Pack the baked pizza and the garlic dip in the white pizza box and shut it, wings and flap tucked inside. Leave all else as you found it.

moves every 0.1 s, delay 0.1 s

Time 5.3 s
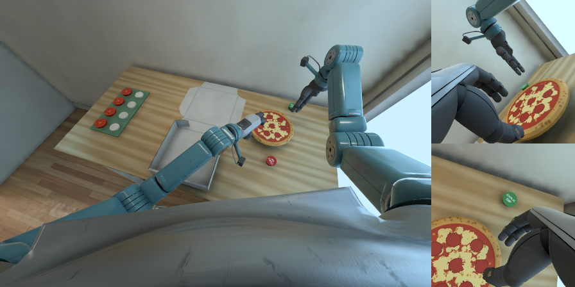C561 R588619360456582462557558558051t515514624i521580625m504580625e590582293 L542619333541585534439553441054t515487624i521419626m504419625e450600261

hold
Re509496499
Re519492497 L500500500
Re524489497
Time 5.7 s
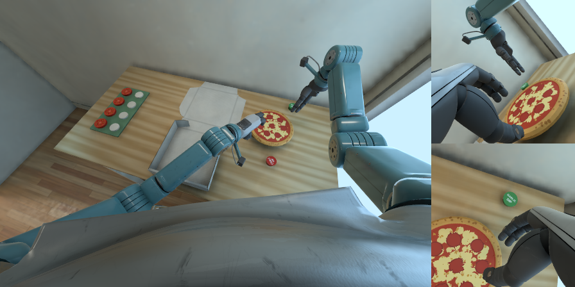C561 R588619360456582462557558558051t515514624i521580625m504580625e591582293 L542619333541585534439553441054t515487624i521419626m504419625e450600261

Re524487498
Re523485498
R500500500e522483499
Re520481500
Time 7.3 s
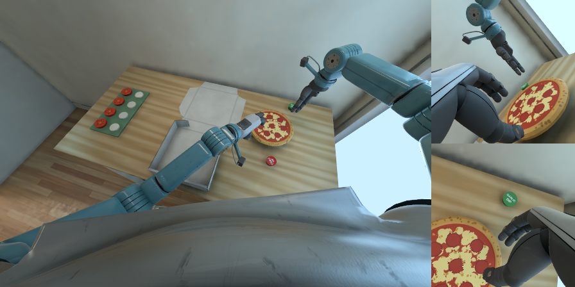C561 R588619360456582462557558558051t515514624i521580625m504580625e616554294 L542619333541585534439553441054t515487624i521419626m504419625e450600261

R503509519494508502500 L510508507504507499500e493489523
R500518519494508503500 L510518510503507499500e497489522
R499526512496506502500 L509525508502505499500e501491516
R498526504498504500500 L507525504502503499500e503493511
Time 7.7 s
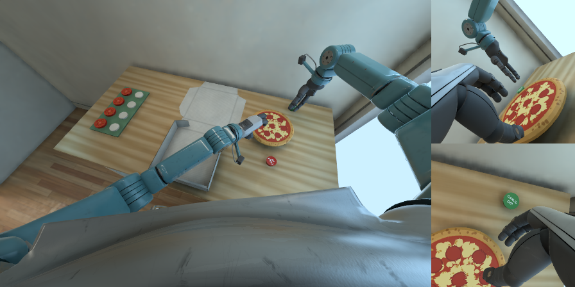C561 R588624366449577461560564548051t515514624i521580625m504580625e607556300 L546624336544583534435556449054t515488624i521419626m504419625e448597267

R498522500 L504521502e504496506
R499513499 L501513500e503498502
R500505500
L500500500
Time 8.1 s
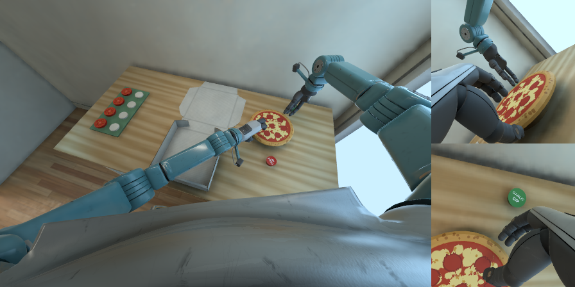C561 R588632367449577461561564546051t515514624i521580625m504580625e601559303 L547632337546582534434557451054t515488624i521419626m504419625e450595270

hold
R500502500 L501501500
R500509500 L502509501
R499517499 L504518503
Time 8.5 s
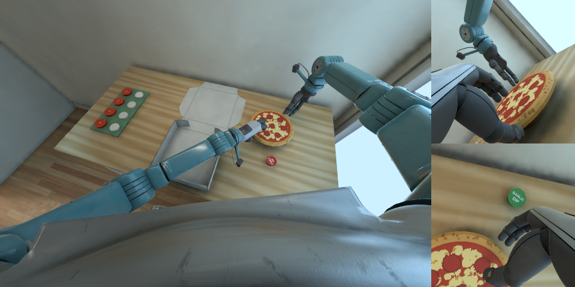C561 R588632367449577461562564546051t515514624i521580625m504580625e600559303 L548632337546582534434557451054t515488624i521419626m504419625e450595270

R497521497 L506521505
R494518496 L508518506
R491511494 L510511507
R490504493 L510504507
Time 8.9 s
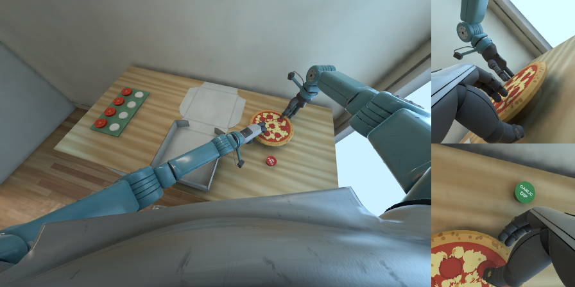C561 R586640365449577461561564546051t515514624i521580625m504580625e597563303 L551640339546582534434557451054t515488624i521419626m504419625e456594271

R494501495 L507500505
L502500502
hold
hold
R500498500t500503500i500497500m500498500 L500499500t500497500i500503500m500503500
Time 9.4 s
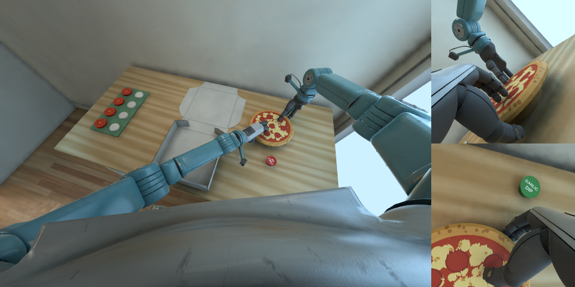C561 R584641364449577461562564546051t515514624i521580625m504580625e600564302 L553641341546582534434557451054t515488624i521419626m504419625e460591273

Rt500505500i500495500m500496500 L500498500t500495500i500505500m500505500
R500497500m500496500 L500497500i500505500m500505500
R500497500t500504500i500495500m500496500 L500497500t500496500i500505500m500505500
R500497500t500503500i500495500m500496500 L500497500t500496500i500506500m500505500
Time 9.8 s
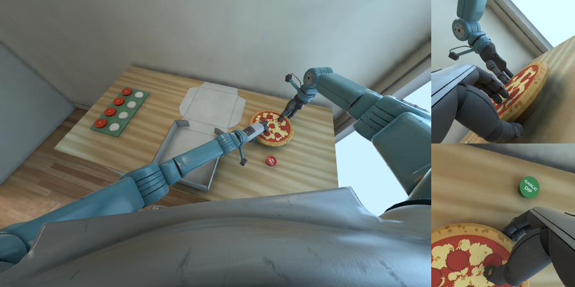C561 R584640364449577461562564546044t515518624i521576625m504577625e600564301 L553640341545582534434557451046t515484625i521423626m504423625e460591273

R500498500t500503500i500495500m500496500 L500497500t500496500i500506500m500505500
R500498500t500503500i500496500m500496500 L499498500t500496500i500506500m500505500
R500497500t500503500i500495500m500496500 L499498500t500496500i500506500m500505500
R500497500t500503500i500495500m500496500 L500497499t500495500i500506500m500505500
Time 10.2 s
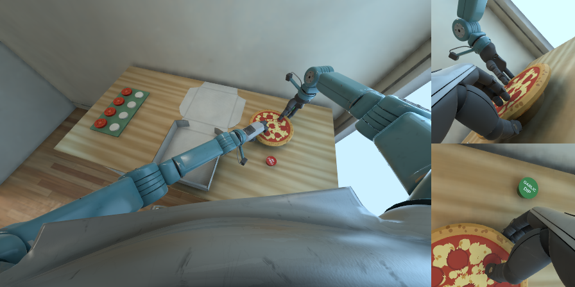C561 R584639364449577461562564546035t516521624i521570625m504572625e601563301 L553639341545582534434557451035t515480625i521430626m504429625e459591273

R500497500t499503500i500495500m500496500 L500497499t500495500i500506500m500505500
R500497500t499504500i500495500m500496500 L500498500t500495500i500506500m500505500
Ri500495500m500496500 L500498500t500495500i500506500m500505500
R501498500t500504500i500495500m500496500 L500497500t500494500i500506500m500505500
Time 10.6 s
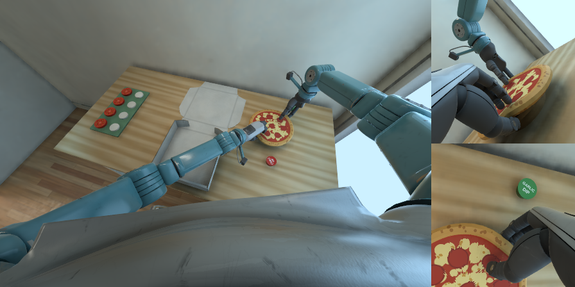C561 R584638364449577461562564546027t515525624i521565625m504567625e601563301 L553638341545582534434557451024t516475625i521437626m504435625e458592273

R501497500t500504500i500495500m500496500e503495501 L499497500t500494500i500507500m500505500
R500497500t500504500i500494500m500496500 L500497500t500494500i500507500m500505500
R499498500t500504500i500494500m500496500 L500498500t500494499i500507499m500505500
R499499500t500504500i500494499m500496500 L500498500t500493500i500508499m500505500
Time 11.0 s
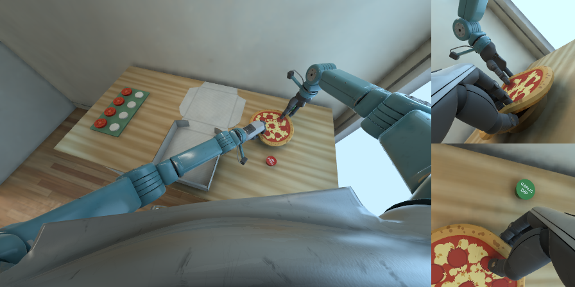C561 R584636364449577461562564546017t515529624i521559626m504563625e602561301 L552636340545582534434557451011t516469625i521444626m504441625e458592273

Rt500504500i500493499m500496500 Lt500493500i500508498m500505500
Rt500504500m500496500 Lm500506499
R500500500t500505500i500495500m500495500 Lt500496499m500506499
Rt500506500i500495499m500495500 Li499503499m500506499
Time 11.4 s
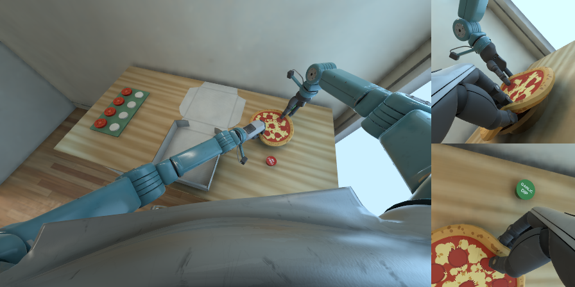C561 R584636364449577461562564546008t515532624i521553626m504558625e602561301 L552636340545582534434557451003t515466626i522449626m504447626e457592273

Rt500506500i500494499m500495500 Lt500494498m500503499
Rt500507499m500495500 Lt500489497i499505498m500501499
Rm500494500 Lt501488497i499506498
R500499500t500504499i499498500m500494500
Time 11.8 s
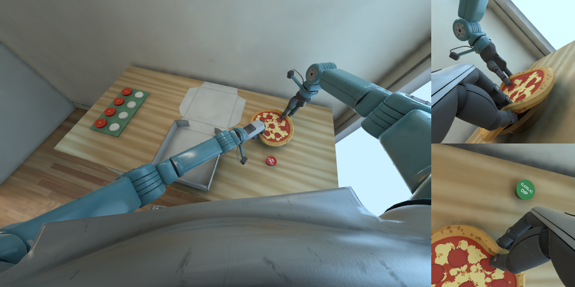C561 R584636364449577461562564546002t515534626i522550626m504553626e602561301 L552636340545582534434557451001t515466625i521450626m504449626e457592273

R500491500t501507498i499496499m500499499 L500491500e494498505
R500479500t501511497i499493498m500498498 L500479500e488495510
R497471499 L497471499e482493512
R492467497500499500500 L493468496499499500500e477492513
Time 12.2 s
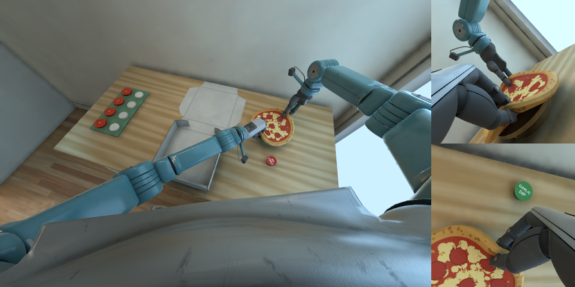C561 R584632364449577461562564546000t515535625i522550626m504551626e604559301 L552632340545582534434557451001t515465625i521449626m504448626e455591275

R482471492500498500500m500498499 L483472490499498501500e470497507
R470479487500498500500 L472479484499498501500e464503497
R461487483500497499500 L464487480499497501500e461507489
R457492481501496499500 L461492478499497501500
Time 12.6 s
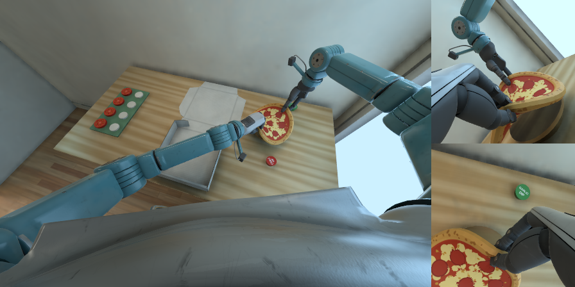C561 R576620361450577461561564548000t514535625i522548625m504551626e609555299 L545620336544583535435556449000t515464625i521449626m504448626e442590277

R456495481501496499500 L461495477498497501500
R456495482501496500500 L461495478498497502500e465508477
R456495482500496500500 L461494478499496502500e466506476
R456494481500497499500 L461495478499496502500
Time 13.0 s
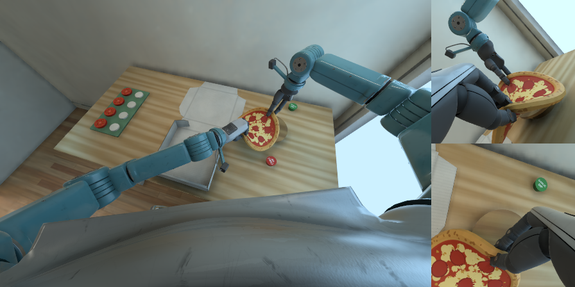C561 R558618353454579459559561552000t514535625i522548625m504551626e608557299 L528617327540585535436553444000t515464625i521449626m504448626e426593269

R456494481501497499500 L460495478498497501500
R456495481501496499500 L461495477498497501500
R457495481500496499500 L461495478498496502500
R457494482501496499500e477502512 L461495478499496502500
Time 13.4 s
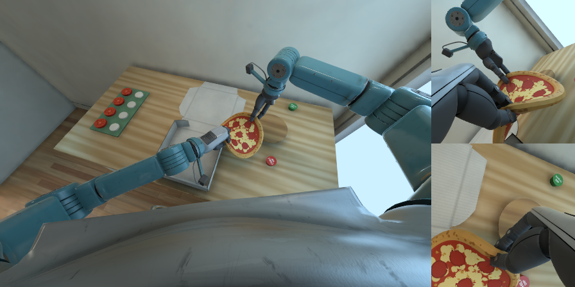C561 R539615344457580458557560556000t514535625i522548625m504551626e601559303 L511615317537586535439551440000t515464625i521449626m504448626e411593258

R456494482501496499500e475501512 L460495478499496502500
R456495481501496499500e472503512 L461494478498497502500
R461496483 L465495481498497501500
R469496487500498500500 L472496484499497501500
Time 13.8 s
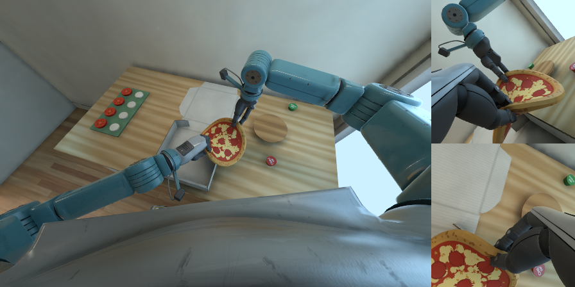C561 R520613336461581457555558560000t514535625i522548625m504550625e590560308 L494613308532588535441548435000t515464625i521449626m504449626e397588247

R481497492500498500500 L483498490
L494499496
hold
hold
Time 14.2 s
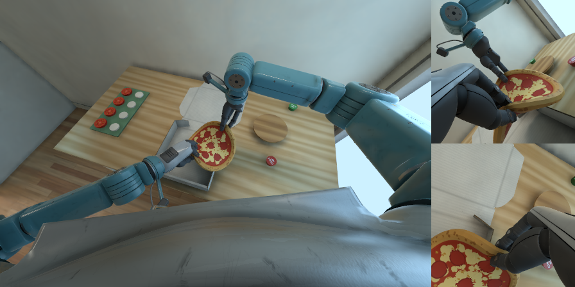C561 R511612332463582456554558561000t514535625i522548625m504550625e584561310 L486612303531588535442547433000t515464625i521449626m504449626e390583241

R500499500
hold
hold
L500500500
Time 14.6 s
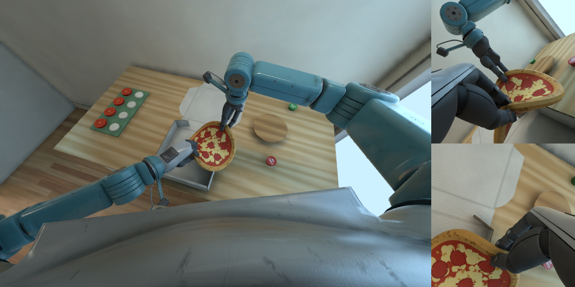C561 R511612332462582456554558561000t514535625i522548625m504550625e584561310 L486612303531588535442547433000t515464625i521449626m504449626e390583241

hold
B500501499
B502507492
R500500500 B504519479
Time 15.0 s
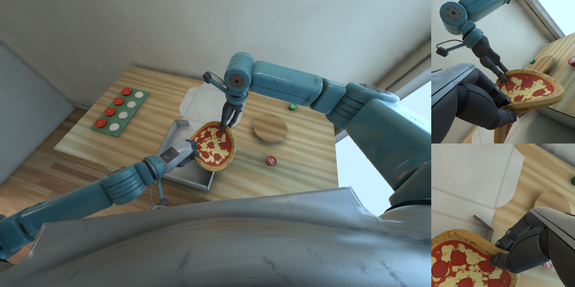C561 R511612332462582456554558561000t514535625i522548625m504550625e584561310 L486612303531588535442547433000t515464625i521449626m504449626e390583241

B507532465
B511544452
B513552443
B515556438
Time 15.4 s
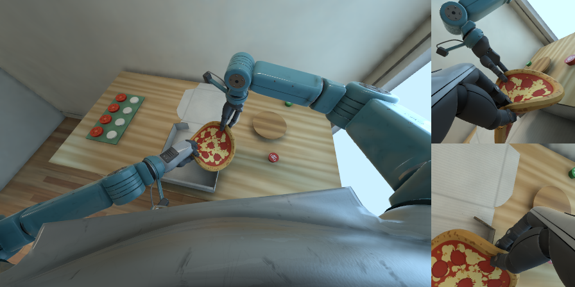C561 R511612332462582456554558561000t514535625i522548625m504550625e583561310 L486612303531588535442547433000t515464625i521449626m504449626e390583241

B515557437
B515555438
B513550444
B511542454
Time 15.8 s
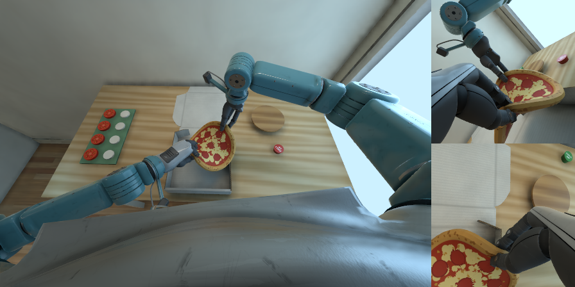C561 R512612332462582456554558561000t514535625i522548625m504550625e584561310 L486612303531588535442547433000t515464625i521449626m504449626e390583241

B507531466
B504518479
hold
hold
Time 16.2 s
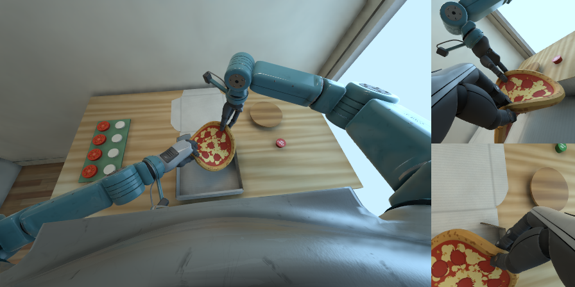C561 R512612332462582456554558561000t514535625i522548625m504550625e585561310 L486612303531588535442547433000t515464625i521449626m504449626e391583241

hold
hold
hold
hold
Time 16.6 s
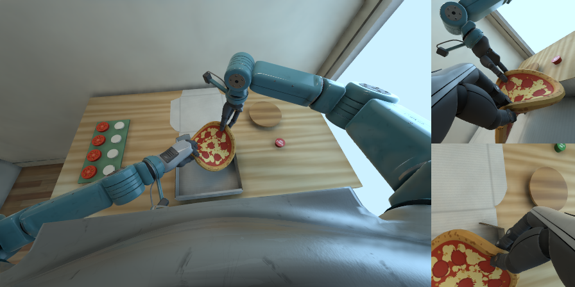C561 R511612332462582456554558561000t514535625i522548625m504550625e584561310 L486612303531588535442547433000t515464625i521449626m504449626e390583241

hold
hold
hold
hold
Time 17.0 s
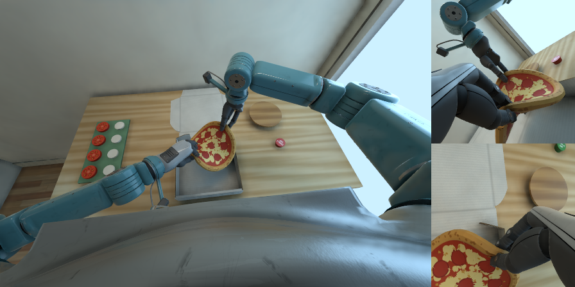C561 R511612332462582456554558561000t514535625i522548625m504550625e584561310 L486612303531588535442547433000t515464625i521449626m504449626e390583241

hold
hold
hold
hold
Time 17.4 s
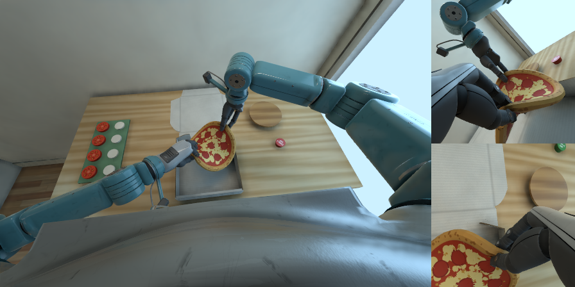C561 R511612332462582456554558561000t514535625i522548625m504550625e584561310 L486612303531588535442547433000t515464625i521449626m504449626e390583241

hold
hold
R492505492502496499500 L496505489499496501500
R483511485504493497500 L492512479498493501500
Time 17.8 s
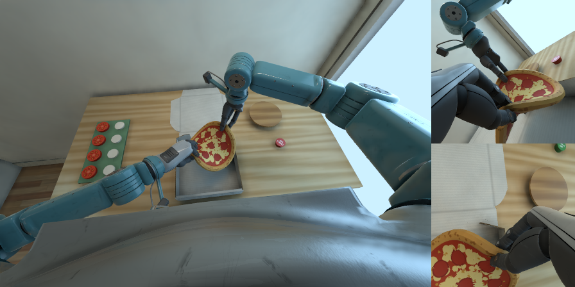C561 R511612332462582456554558561000t514535625i522548625m504550625e584561310 L486612303531588535442547433000t515464625i521449626m504449626e390583241

R481517482505492497500 L491518476499493501500
R484521485505494497500 L492523479499493501500
R490525490503496498500 L495526487
R496526496502498499500 L498526495499498501500
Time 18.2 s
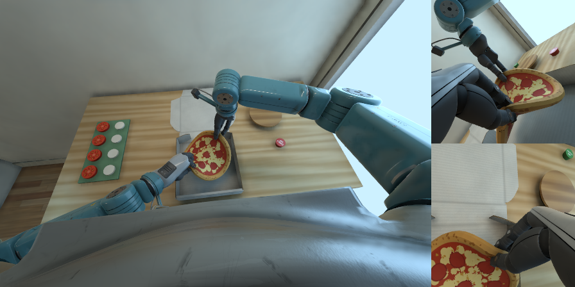C561 R505619326470586458549551570000t514535625i522548625m504550625e578565310 L483619294526590536448544427000t515464625i521449626m504449626e391586228

R499526499501499499500 L500526499
R500525499501500499500 L500525500500500500500
R500525500 L500525500
R499525500502500500500e496507496 L500525500
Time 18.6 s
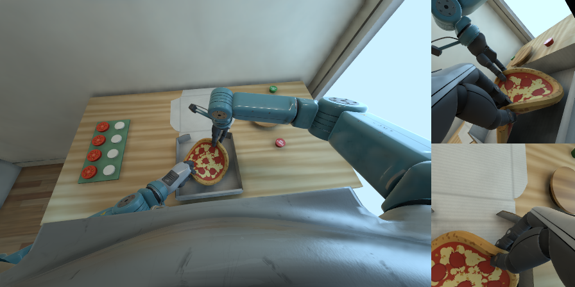C561 R504630324473587459549549572000t514535625i522548625m504550625e575570308 L482630293525590536449544426000t515464625i521449626m504449626e394588223

R500523500502500499500 L500524500e507505496
R500520500 L500520500e506505497
R500512499 L500512500m500502499e504504498
R500504499
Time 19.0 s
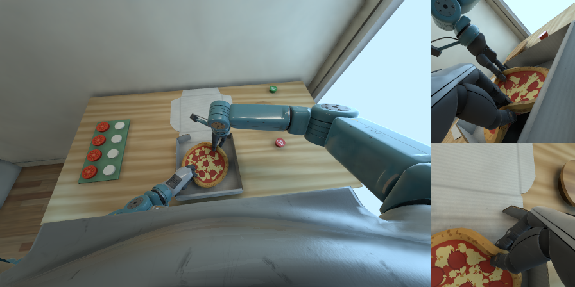C561 R504640325474588461550547573000t514535625i522548625m504550625e573573306 L482640293525590536449544426000t515464625i521449626m504449626e397590221

hold
R500500500 L500500500
Ri499496498m500499499 Li500505498m500501499
R501500501t502500499i500506501m500509501 L499500499t501500500i501495501m500492501
R501500502t501482501i501529504m500524502 Lt500518501i501476503m500475502
